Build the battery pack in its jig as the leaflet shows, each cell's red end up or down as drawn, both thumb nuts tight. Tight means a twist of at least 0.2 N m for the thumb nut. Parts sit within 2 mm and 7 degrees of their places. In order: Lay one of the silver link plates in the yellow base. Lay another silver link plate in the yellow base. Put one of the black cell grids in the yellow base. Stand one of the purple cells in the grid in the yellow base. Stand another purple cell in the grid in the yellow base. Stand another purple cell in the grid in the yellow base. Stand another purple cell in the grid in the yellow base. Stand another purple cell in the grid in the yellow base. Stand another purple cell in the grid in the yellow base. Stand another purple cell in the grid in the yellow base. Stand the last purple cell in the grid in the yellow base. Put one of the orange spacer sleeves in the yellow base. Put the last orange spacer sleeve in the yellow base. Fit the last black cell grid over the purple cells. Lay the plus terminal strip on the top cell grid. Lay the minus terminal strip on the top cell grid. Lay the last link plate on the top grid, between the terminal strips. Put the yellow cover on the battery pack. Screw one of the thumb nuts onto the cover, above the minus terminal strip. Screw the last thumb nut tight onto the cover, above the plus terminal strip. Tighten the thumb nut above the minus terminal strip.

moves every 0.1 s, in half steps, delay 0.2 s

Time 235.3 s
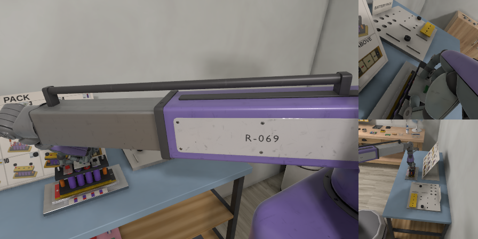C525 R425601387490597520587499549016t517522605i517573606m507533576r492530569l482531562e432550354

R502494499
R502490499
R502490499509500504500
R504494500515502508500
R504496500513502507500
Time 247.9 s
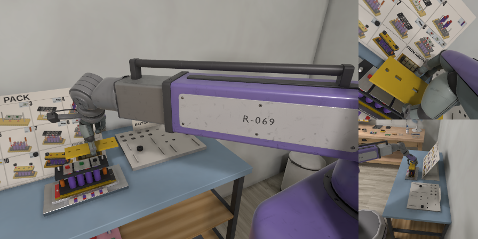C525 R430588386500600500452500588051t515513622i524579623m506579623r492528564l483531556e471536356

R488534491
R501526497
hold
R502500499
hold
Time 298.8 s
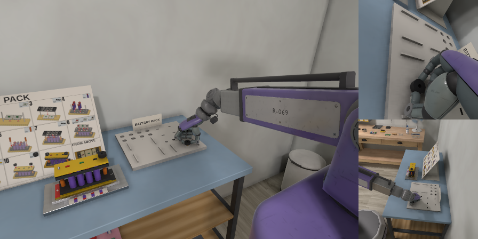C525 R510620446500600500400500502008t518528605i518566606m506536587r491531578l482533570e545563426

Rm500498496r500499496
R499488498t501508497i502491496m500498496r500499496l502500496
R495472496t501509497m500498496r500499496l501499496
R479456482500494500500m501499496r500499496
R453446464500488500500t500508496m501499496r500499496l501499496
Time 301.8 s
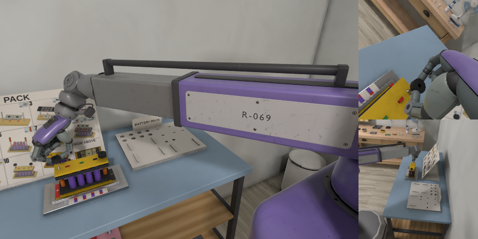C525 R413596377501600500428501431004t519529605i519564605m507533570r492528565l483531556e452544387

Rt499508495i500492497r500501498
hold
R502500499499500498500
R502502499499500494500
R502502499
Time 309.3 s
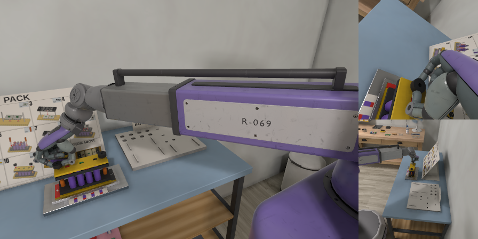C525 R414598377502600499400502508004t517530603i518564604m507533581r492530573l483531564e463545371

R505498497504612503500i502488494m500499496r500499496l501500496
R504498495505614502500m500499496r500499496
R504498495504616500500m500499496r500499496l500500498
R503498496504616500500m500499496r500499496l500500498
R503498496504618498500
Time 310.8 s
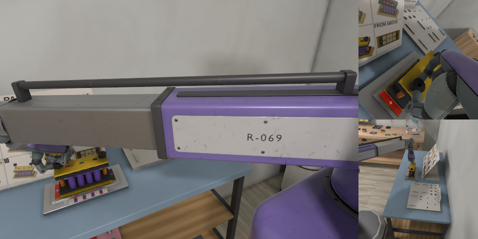C525 R414598376500600500578500563003t518530604i518565605m507532569r492529564l483531556e420546350

hold
R502498499500502500500
Rt500504498i501493497l500500501
Rt500503498
Rt500502499i501495498r500500499
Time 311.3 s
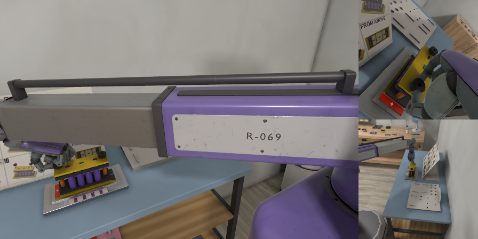C525 R414598376500600500584500554004t517530604i518565605m507532569r492529564l482531556e417546352

Rt500501499i500498499l501500500
R504498498500498500500t500499500i500501500r501500500
Rr499500500
R503498501500494500500t500499500i500501500r499500500
R503498501500458500500t500498500i500501500
R504498503500416500500t500497500i500503500
R505498502500394500500t499494501i499506500m500500505r500500503l500500502
R506496503501388502500m500502509r500501506l500500505
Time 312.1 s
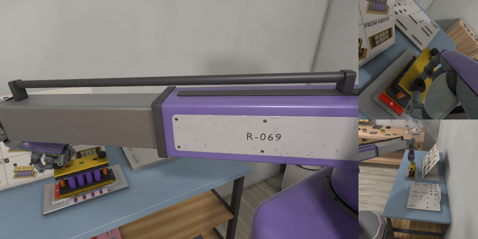C525 R414598376500600500572500569007t517528604i518568605m507532569r492529564l483531556e423546347

R504496503501386502500t500497500i500502500m500502509l500501510
R504498503501386502500m499503509l500501507
R502498504499386503500i500499500m499502508r500502505l500500506
R502498504499384503500m499502507r499502505l500500505
R502498504499384503500r500501503
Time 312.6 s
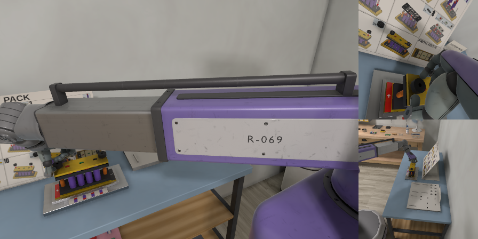C525 R414598376502600499471501596016t517523604i517572605m506535582r492530572l482531564e450545346

R502498504499386503500r500501503
R500496504497388504500r500500502l500501502
R500496504497388504500m500500501
R497496504498386505500l500501502
R496496502497386504500
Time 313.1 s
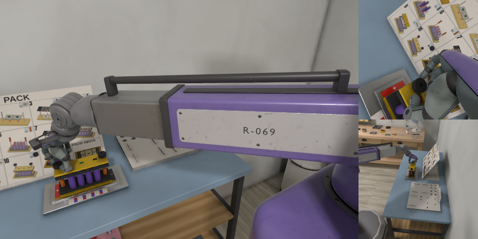C525 R414599377502600500407502536016t517523604i517572606m506536586r492531577l482531569e464545364

R496496502496386502500
R498496501496386502500
R498496501496386502500
R499496498496392500500
R500498500497426499500
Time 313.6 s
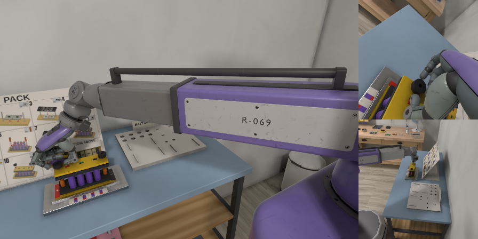C525 R413598377500600501420501440016t517523604i517572606m506536587r491531578l482532570e453545386

R501498502497468499500
hold
hold
Rt500501500i500498500
R504496498500502500500t501505500i501495500
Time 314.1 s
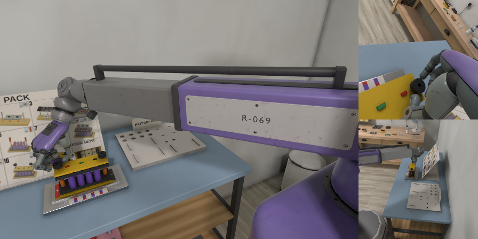C525 R413598377500600500453500412016t517523604i517572606m506536587r491531578l482532570e445546391

hold
R502498499500504500500t500504500i500495499
R502498499500516500500t500502500i501495499
R503498501500534500500t499497500i500495499
R504498500500568500500t500499499i500498499
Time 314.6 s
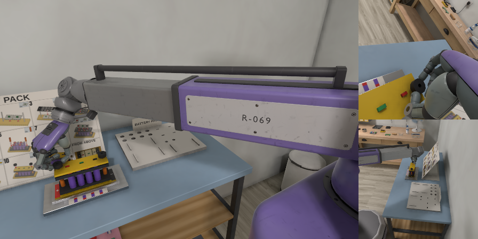C525 R413598377501600500445500416009t517527604i518566605m506536587r491531578l482532570e446546390

R505498502500600500500t501505498i501495497m500499497r500499497l501500498
R507498501503618501500t501510497i502491495m501498496r500499496l502499496
R508498502503622501500t501510497i502490495m501498496r500499496
R507496501504620503500t501510497i502489495m500498496r500499496l502500496
R506496499504614503500i502488495m500498496r500499496l502500496
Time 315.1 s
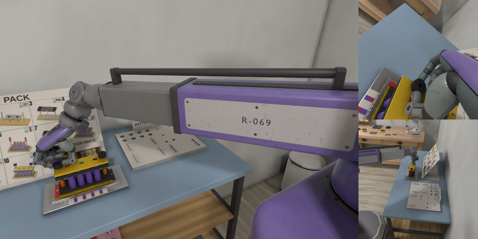C525 R413599377502600499400502493005t517530603i519564604m507534583r492530575l483531566e462545375

R505498497504614503500t501510496m500499496r500499496
R505498497503614501500m500499496r500499496l501499496
R505498497503614501500m500499496r500499496l500499496
R504498495503618501500m500499496r500499496
R504498495504622500500m500499496r500499496l500500498
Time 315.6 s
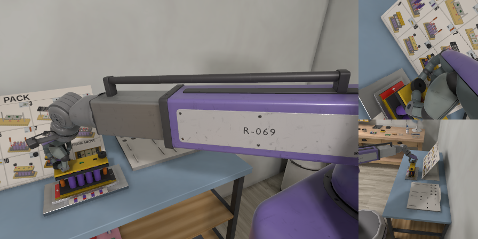C525 R414598377501600498434502575003t518530604i519564605m507532577r492529570l484530560e459545352

R503498496504622498500m500500496r500500496
R503498496504622498500
R502498495503624496500m500500498r500500497l500501499
R500498496501624497500m500501498r500500497
R500500496501624497500
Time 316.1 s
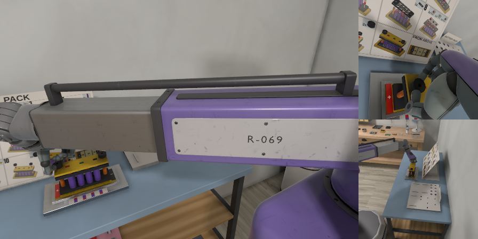C525 R414598376499600499535501594003t518530604i519564605m507532572r492528566l483530557e434546344

R500498496501594497500
R501498497500546496500
R502498499
hold
Rt500509497m500500499r500500498
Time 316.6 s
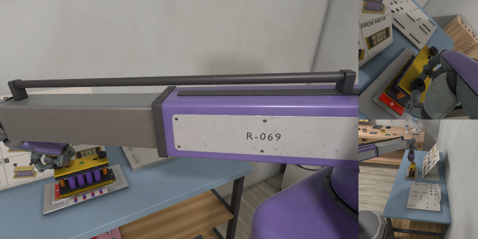C525 R414598376500600500584500554003t518530604i519564605m507533570r492528565l483531556e417546352

Rt500504498i500494497r500500499
R502498499500498500500t500499500i500501500m500500501r500500501
Rm500500501r500500501
hold
R504498500500470500500t500499500i500501500r500500499
R504498500498424501500t500498500i500501500r500500499
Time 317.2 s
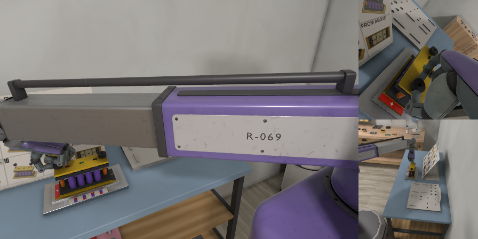C525 R414598375500600500584500554005t518529604i519566606m507533571r492528566l483531557e417546352

R505498502499394503500t499494500i499505500m500500502r500500501l500500501
R505498504501382502500i499506500m500501508r499501506l500499505
R505498504503380501500i498505499m500502511l500500509
R504496503501380502500i499502499m500502511l500500506
R502496504499380503500i500499499m500503508r500501503l500501504
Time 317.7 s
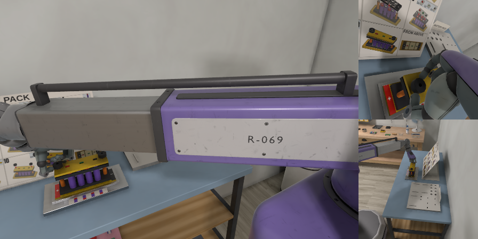C525 R414599376501600499513501599015t517524604i518573606m507533578r492529570l483530561e439546344

R502498504499380503500i500499500m500502505r500501503l499502507
R502498504500382504500r500501503
R502496504500384504500r500501503
R500496504500388504500m500500501r500501503
R498496505499388503500i500499500
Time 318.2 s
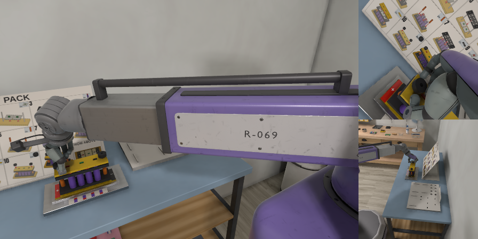C525 R414599376502600500421502561016t517523604i517572605m507536586r492531576l481532569e462545355

R498496505497386504500
R497496504496382502500
R498496501496380502500
R497496499496380502500
R497496499496380502500
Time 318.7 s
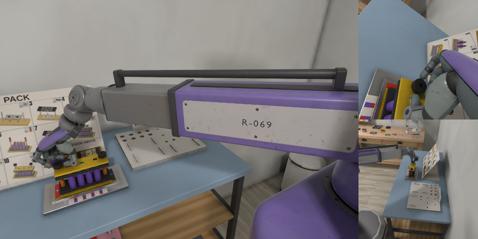C525 R413599377502600501406502465016t517523604i517572605m507536586r492531578l481532570e460545378

R498498501496382500500
R500498500496404500500
R500496500497446499500
R503496501499482498500
hold
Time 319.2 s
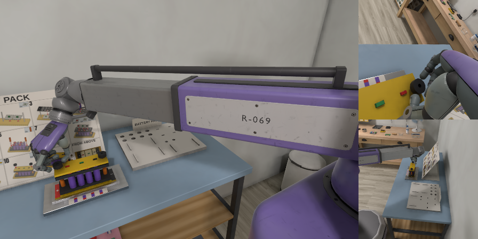C525 R412599376500600500466500406016t517523604i517572605m507536586r492531578l481532570e441546392

hold
Rt500503500i500497500
R504496500t500505500i500495500
R504496500498502501500
R503498501498504501500t500503500i501495500
R503498501500516500500t500502500i501495499
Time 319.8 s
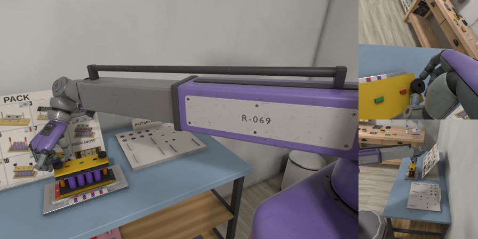C525 R413598377500600500467500406011t517526604i517568605m507536586r492531578l481532570e441546392

R503498501500532500500t500502500i500498500
R505498502502564499500t500499500
R505498502502596499500t501502499i501495498m500500499r500499498l501500499
R505498502501610502500t501507497i502490495m500498496r500499496l502499496
R505498502501614502500t501510496i502488494
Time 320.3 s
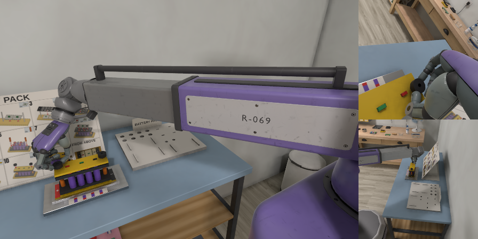C525 R413598377501600500437501422008t517528604i518566606m507536586r492531578l481532570e451546387

R507498501503616501500m500498496r500499496l502499496
R507498501503616501500t501511496i502487494m500498496r500499496l501499496
R506498499504612503500m500498496r500499496
R508498498504610503500m500499496r500499496l501499496
R507498496503612501500m500499496r500499496l501500496
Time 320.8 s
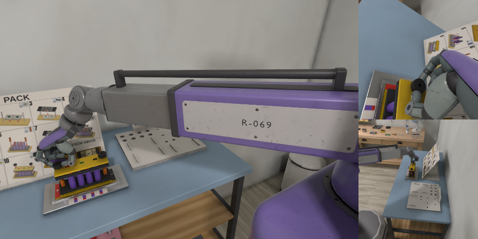C525 R414599377502600499401502512005t518530604i518565605m507533581r492530573l483531564e464545366

R505498497503614501500m500499496r500499496
R505498497504614500500m500499496r500499496l501500497
R504498495504614500500m500499496r500499496l500500498
R504498495504614498500
R503498496504614498500
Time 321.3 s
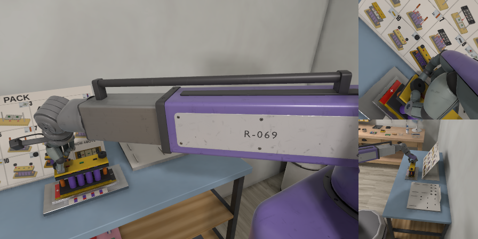C525 R414598377500600498457501590004t519530604i518565605m507532575r492528568l484530559e452545347

R503498496501616497500t499511495m500501498r500500497l500501499
R501500497501614497500
R500500496501614497500
R500498496501610497500m500501498r500501498
R501498497501572497500
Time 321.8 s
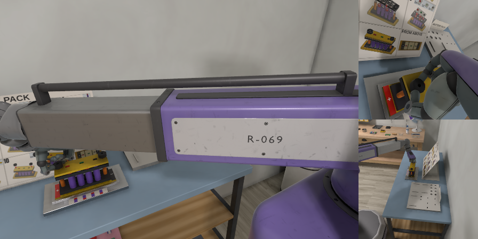C525 R414599376499600500554501584004t519530604i518564605m507532571r492528564l483531556e425546347

R502498499500532496500
R504498498499506498500
hold
hold
Rt499509496i502490494
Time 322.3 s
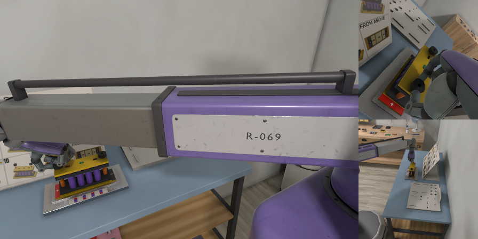C525 R414598376500600500584500554004t519530604i518564605m507533570r492529564l483531556e418546352

Rt500503498i501496498
R504498498500498500500t500499500i500501500r500499500
R504498498500490500500r500499500
R503498501500452500500t500499500i500501500r500500499
R504498503500412500500t500498500r500501500
R505498502500390500500t499497500i499502500
R504498503501386502500t499494501i499506500m500500505r500500503l500500502
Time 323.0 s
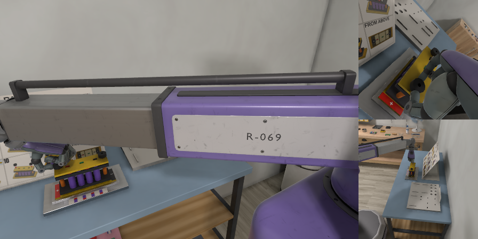C525 R414599376500600499571500571006t519528604i518567606m507533570r493528564l483531556e424546347

R504498503501384502500t498496500m500502509r499500503l500499506
R504496503501384502500r499501509l500499508
R502496504501384502500t499500499i500501499m499503509r499501506l500500506
R502498504499384503500m499502508r500501504l500501504
R502498504499384503500i500499500r500501503l500501503
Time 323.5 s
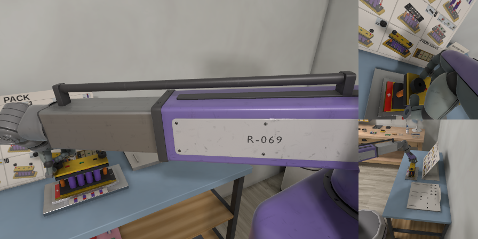C525 R415599376502600499478501597016t517523604i517572606m507534578r492529571l483530562e451545346

R500496504500386504500m500501505r500501503
R498496505498388505500r499501503l500501502
R498496505497390504500r499501503l500501502
R497496504497388504500l500501504
R496494502497386504500
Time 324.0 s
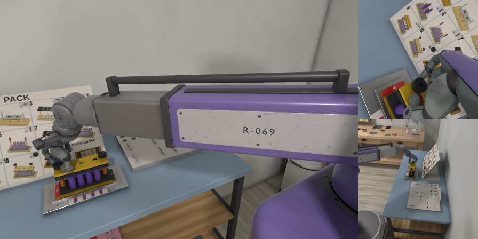C525 R414599377502600500405502533016t517523604i517572606m506536586r491530576l482531566e464546364

R498494501497386504500
R497496499496384502500l500500502
R497498499498384501500
R498498501498390501500
R500496500497426499500
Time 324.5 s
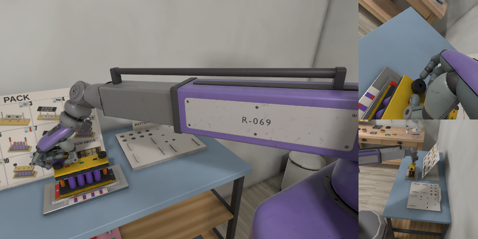C525 R413599377501600501422501437016t517523604i517572606m506536587r491531578l482532570e452546386

R500496500497468499500l500501501
hold
hold
R503498501t500501500i500498500
Rt500505500i501495499
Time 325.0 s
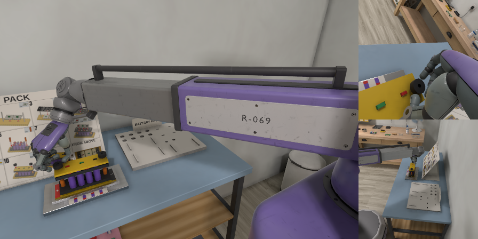C525 R413599377500600500456500410016t517523604i517572606m506536587r491531578l482532570e444546391

R504498500500502500500i501495499
R504498500500504500500t500504500i501495499
R503498501500516500500t500503500i500495500
R503498501500532500500i499500500
R503498501500564500500t500499499i500498499l501500500
